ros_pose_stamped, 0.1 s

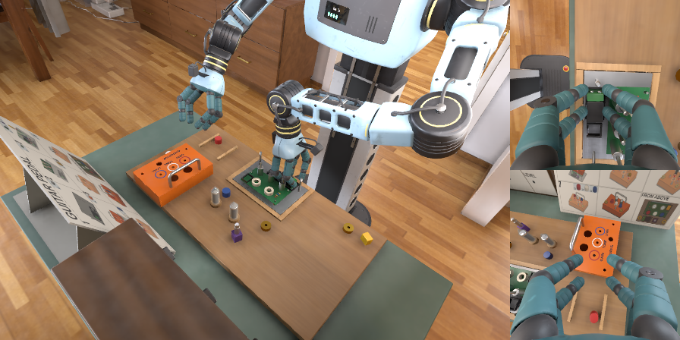R 464 -193 155, 63 13 -76, 21 -98 0, 31, tips 19 -24 131, 19 24 131, -19 24 131, -19 -24 131. L 357 60 56, 0 23 -97, 100 2 0, 18, tips 19 17 131, 19 -17 131, -19 -18 131, -19 19 131. Base. Camera 875 367 665, -54 -46 -71, -68 73 5
right_pose: {position: {x: 0.4639, y: -0.1933, z: 0.1547}, orientation: {x: -0.934, y: -0.099, z: -0.341, w: 0.035}}
right_gripper: {position: 0.0315}
right_thumb: {thumb_x: 0.0186, thumb_y: -0.0238, thumb_z: 0.1312}
right_index: {index_x: 0.0186, index_y: 0.0239, index_z: 0.1306}
right_middle: {middle_x: -0.0186, middle_y: 0.0240, middle_z: 0.1307}
right_ring: {ring_x: -0.0186, ring_y: -0.0239, ring_z: 0.1306}
left_pose: {position: {x: 0.3574, y: 0.0596, z: 0.0560}, orientation: {x: -0.693, y: -0.711, z: -0.084, w: 0.083}}
left_gripper: {position: 0.0178}
left_thumb: {thumb_x: 0.0188, thumb_y: 0.0171, thumb_z: 0.1309}
left_index: {index_x: 0.0186, index_y: -0.0169, index_z: 0.1310}
left_middle: {middle_x: -0.0186, middle_y: -0.0183, middle_z: 0.1313}
left_ring: {ring_x: -0.0186, ring_y: 0.0188, ring_z: 0.1314}
base: {forward: 0.0000, left: 0.0000, turn_left: 0.000}

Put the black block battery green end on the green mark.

right_pose: {position: {x: 0.4641, y: -0.1937, z: 0.1544}, orientation: {x: -0.934, y: -0.099, z: -0.341, w: 0.036}}
right_thumb: {thumb_x: 0.0186, thumb_y: -0.0243, thumb_z: 0.1305}
right_index: {index_x: 0.0186, index_y: 0.0240, index_z: 0.1307}
right_ring: {ring_x: -0.0186, ring_y: -0.0240, ring_z: 0.1307}
left_pose: {position: {x: 0.3573, y: 0.0589, z: 0.0549}, orientation: {x: -0.693, y: -0.711, z: -0.084, w: 0.083}}
left_gripper: {position: 0.0182}
left_thumb: {thumb_x: 0.0188, thumb_y: 0.0172, thumb_z: 0.1309}
left_index: {index_x: 0.0186, index_y: -0.0172, index_z: 0.1311}
left_middle: {middle_x: -0.0186, middle_y: -0.0047, middle_z: 0.1265}
left_ring: {ring_x: -0.0186, ring_y: 0.0056, ring_z: 0.1273}
base: {forward: -0.0001, left: 0.0001, turn_left: 0.000}
